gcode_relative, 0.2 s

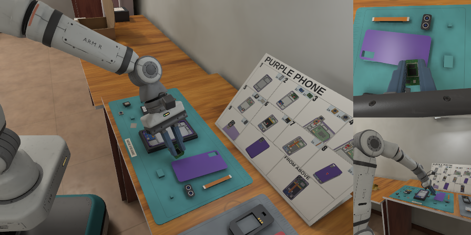R 587 -51 56, 39 -43 -81, -84 -52 -12, 18. Base. Camera 529 -441 513, 9 75 -66, 100 -7 6

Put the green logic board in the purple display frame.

G91 G1 X10.3 Y36.3 Z0.0 A-0.6 B2.2 C-3.3 S15.7
